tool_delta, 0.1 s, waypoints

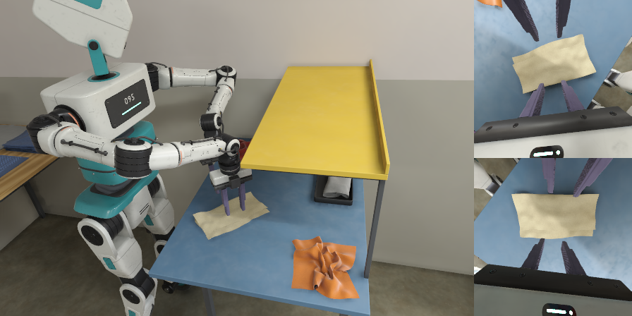R -72 754 904, 0 100 4, 94 -1 35, 44. L -114 754 1029, 9 98 -18, -94 2 -35, 44. Base. Camera 841, -4 52 85, 100 9 0

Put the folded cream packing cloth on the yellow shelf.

R501505502501500494500 L501506501500500493500 B500500500
